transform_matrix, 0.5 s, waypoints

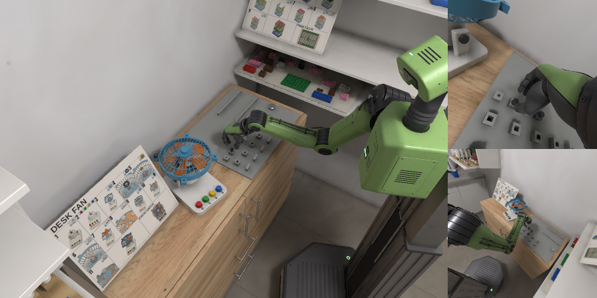R 568 -314 867, 0 0 -100, 88 -48 0, 27, tips 15 25 125, 23 68 125, 6 67 126, -10 40 66. Base. Camera 444 761 2041, 10 -66 -74, -99 -16 1
matrix: 0.483 0.876 0.003 0.568 0.876 -0.483 0.002 -0.314 0.003 0.001 -1.000 0.867; gripper: 0.027; thumb: 0.015 0.025 0.125; index: 0.023 0.068 0.125; middle: 0.006 0.067 0.126; ring: -0.010 0.040 0.066
base: 0.000 0.000 0.000

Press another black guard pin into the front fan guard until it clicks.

matrix: 0.460 0.888 0.002 0.569 0.888 -0.460 0.002 -0.313 0.003 0.001 -1.000 0.842; middle: 0.006 0.066 0.126
base: 0.000 0.000 -0.001
